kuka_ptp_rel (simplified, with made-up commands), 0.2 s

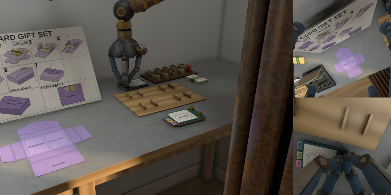R joints 18 89 -117 69 -81 65 168, 798 -88 44, 0 0 -100, 48 88 0, 0, tips 0 -7 179, 11 1 179, 0 9 180, -10 1 180. L joints -41 102 82 84 -98 -98 64, 773 241 406, 4 -2 -100, 32 -95 3, 195, tips 0 110 179, 110 0 179, 0 -110 179, -110 0 179. Torso joints 365. Camera -255 396 470, 80 -44 -40, -48 -87 0

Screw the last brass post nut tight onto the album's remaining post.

R: PTP_REL {A1 0.59, A2 0.38, A3 0.67, A4 1.02, A5 -0.42, A6 0.35, A7 -10.25}
R: SET_thumb({thumb_x 0.0, thumb_y -35.9, thumb_z 21.0})
R: SET_index({index_x 37.0, index_y 0.1, index_z 28.0})
R: SET_middle({middle_x -0.1, middle_y 39.1, middle_z 28.0})
R: SET_ring({ring_x -39.1, ring_y 0.0, ring_z 29.0})
L: PTP_REL {A1 -0.17, A2 0.06, A3 -0.09, A4 0.32, A5 -0.05, A6 0.01, A7 -0.16}
